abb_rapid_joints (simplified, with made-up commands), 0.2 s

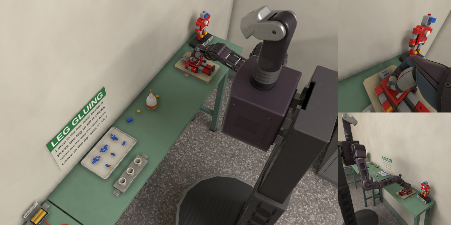R joints -11 30 17 98 14 -50 71, 439 -430 51, 49 23 -84, 43 -90 0, 7, tips 13 25 104, 13 53 106, 5 38 54, -9 35 48, -18 35 44. Torso joints 732. Base. Camera -13 645 1228, 27 -51 -81, -88 -47 0
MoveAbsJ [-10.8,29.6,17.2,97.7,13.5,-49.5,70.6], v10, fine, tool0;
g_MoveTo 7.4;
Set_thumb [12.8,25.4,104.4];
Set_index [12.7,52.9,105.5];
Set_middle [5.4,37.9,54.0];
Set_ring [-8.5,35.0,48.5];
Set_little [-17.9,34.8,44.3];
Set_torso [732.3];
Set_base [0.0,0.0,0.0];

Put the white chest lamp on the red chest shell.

g_MoveTo 10.5;
Set_thumb [12.8,22.4,104.4];
Set_index [12.7,55.9,105.5];
Set_middle [5.4,37.9,53.8];
Set_ring [-8.6,33.6,48.8];
Set_little [-17.2,34.4,44.6];
